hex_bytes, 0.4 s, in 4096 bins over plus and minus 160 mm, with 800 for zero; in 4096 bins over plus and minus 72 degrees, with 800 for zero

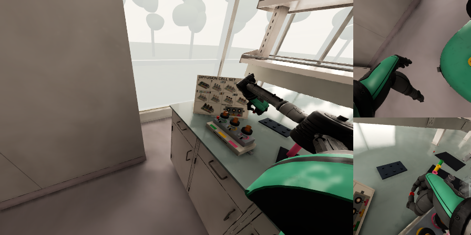R 473 328 592, 19 91 36, 89 0 -46, 3, tips 18 33 107, 19 58 108, 7 44 68, -10 41 60, -21 40 55. L -313 917 -190, -7 98 -20, 46 -15 -87, 96, tips 15 12 123, 21 -106 124, 4 -106 125, -13 -107 122, -28 -104 102. Base. Head -32 28. Camera 1337, 3 55 83, 100 -5 0

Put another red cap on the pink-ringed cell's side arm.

7FB8017F6800800800FFF800800800800800800800800800800800800800800800800800800800800800000800800800800800800800800800800800800800800800616A75837800800
